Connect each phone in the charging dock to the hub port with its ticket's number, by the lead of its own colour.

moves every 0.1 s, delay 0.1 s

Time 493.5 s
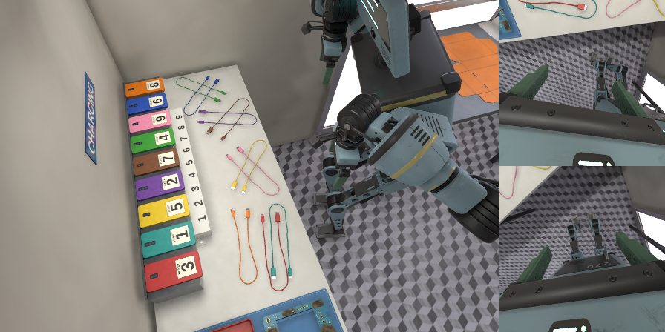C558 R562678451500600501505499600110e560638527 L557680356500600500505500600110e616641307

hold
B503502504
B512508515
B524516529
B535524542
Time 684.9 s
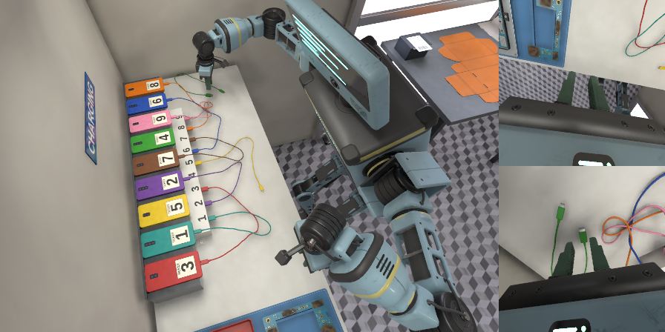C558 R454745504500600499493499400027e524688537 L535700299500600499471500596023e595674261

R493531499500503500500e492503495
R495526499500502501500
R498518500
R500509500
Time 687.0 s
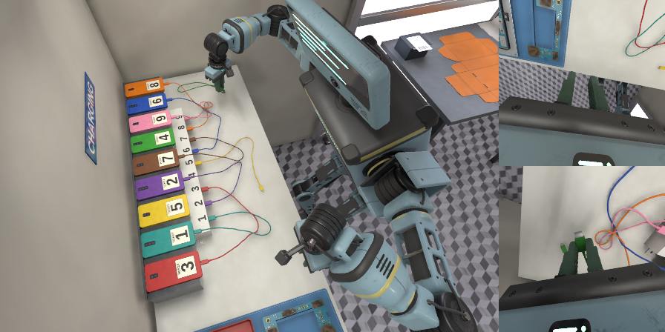C558 R469736489499600500433499426015e528686539 L535700299500600499471500596023e595674261

R525495455500535499500e481497490
R525495455500536499500
R524495454499535499500
R520496451499535499500
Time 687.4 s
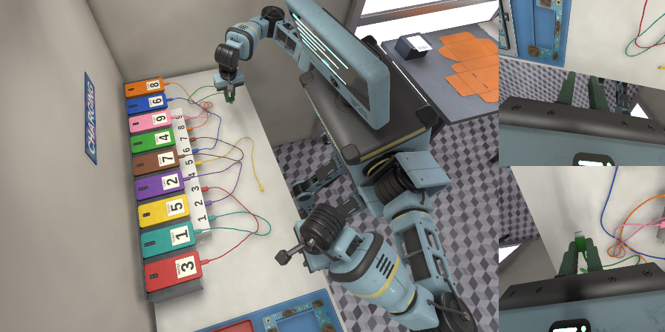C558 R480732469499600500404499471015e521685535 L535700299500600499471501596023e595674261

R515495449499535499500
R510496447499534499500e461495463
R506496447500533499500e461493458
R505495447500533499500e464493455
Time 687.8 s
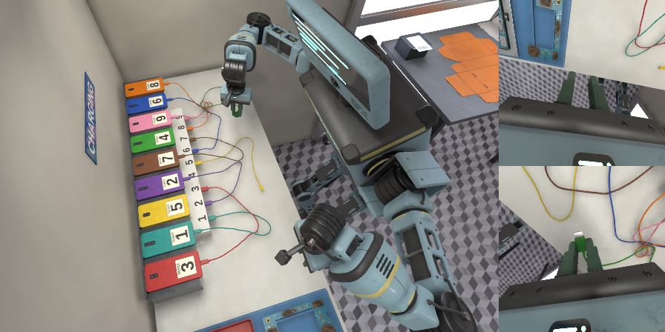C558 R487731447500600500403500523015e505684522 L535700299500600499471501596023e595674261

R504496447499533499500
R498496447499533500500
R489497450500531500500
R476496454500527500500
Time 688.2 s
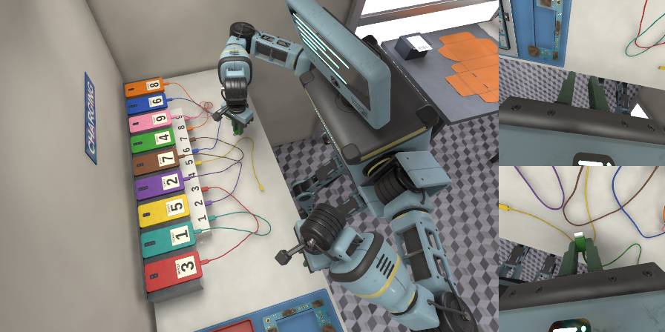C558 R488729423500600500425500566015e490682500 L535700299500600499471501596023e595673261

R467497459499523500500
R462498462499522500500e491495464
R461502465499520500500
R462513468499516500500
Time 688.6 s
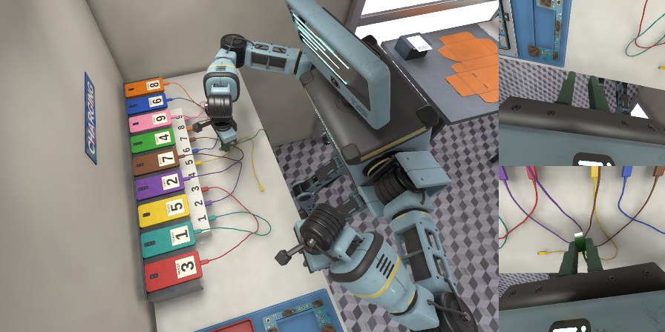C558 R475728404501600500455500589015e484680481 L535700299500600499471501596023e595674261

R466527473500511501500
R475540481500505501500
R485546488
R492542493499500501500e500518492
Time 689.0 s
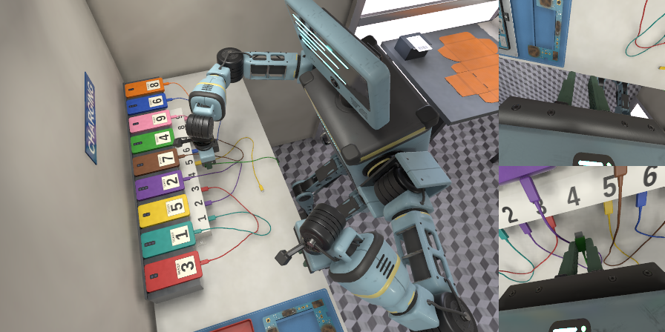C558 R461738392501600500471500596015e482685466 L535700299500600499471501596023e595674261

R497531496
R499515499
R500504500
hold
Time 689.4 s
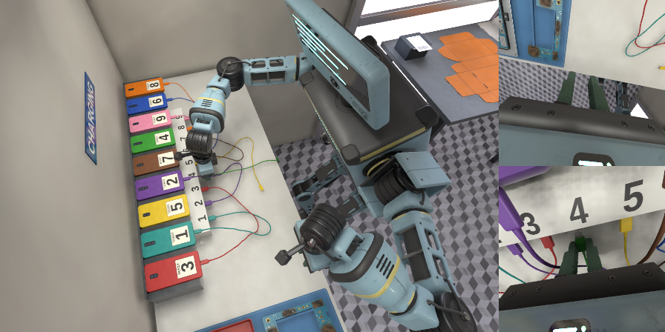C558 R459752390500600500471500596015e482692464 L535700299500600499471500596023e595674261

hold
R500500500
hold
hold
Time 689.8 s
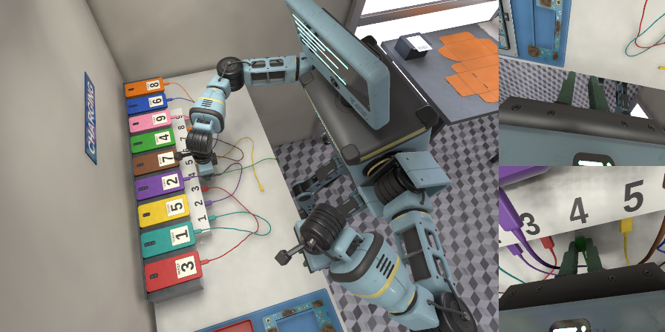C558 R459752390500600500471500596015e482692464 L535700299500600499471500596023e595674261

hold
hold
hold
hold
